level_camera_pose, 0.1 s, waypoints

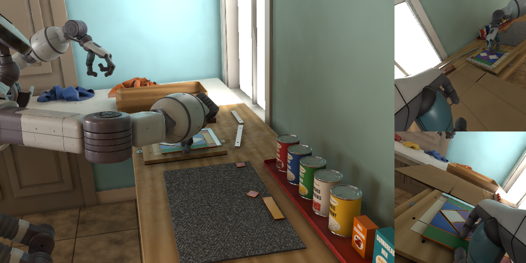R -85 616 1460, -19 98 10, -14 -13 98, 12, tips 24 35 134, 26 78 136, 9 56 79. L -467 420 1894, -3 98 -17, -99 0 17, 19, tips 25 -31 133, 25 -86 135, 9 -54 93. Camera 641, -2 35 94, 100 6 0
R479654615481598510486487598012t500500500i500500500m500500500 L383605723497598483401500517019t500500500i500500500m500500500

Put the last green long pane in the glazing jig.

R479654617481598510486487598000t501513494i502488494m500500501 L383605723498599483402501518019m499500499
